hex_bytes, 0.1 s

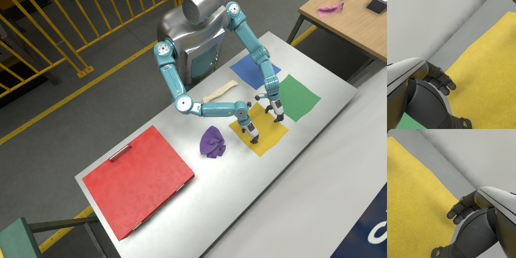R 277 995 369, -1 100 1, 66 1 -76, 56, tips 15 12 125, 21 82 126, 4 82 126. L 428 994 492, -1 100 0, -62 -1 78, 56, tips 15 -12 124, 21 -82 126, 4 -82 125. Base. Camera 1039, -4 92 39, 100 4 0

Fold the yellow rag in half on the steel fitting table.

7F38028568008008006B78008008008008008008008008007F58018538008007EB6AD800800800800800800800800800800800800
